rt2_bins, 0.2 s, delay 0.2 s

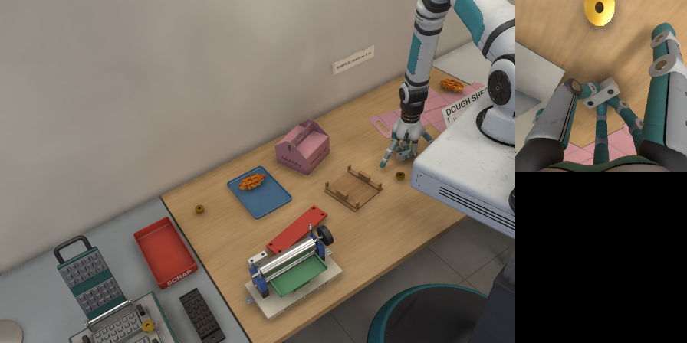R 418 -241 786, 0 0 -100, 86 -51 0, 17, tips 0 -16 146, 99 -32 140, 9 14 147, -9 14 146, -98 -32 141. Base. Camera -137 824 1846, 58 -44 -69, -69 -71 -13

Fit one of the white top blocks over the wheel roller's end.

0 136 156 147 128 128 148 251 128 128 128 128 128 128 129 127 128 127 128 128 129 128 128 128 128 128
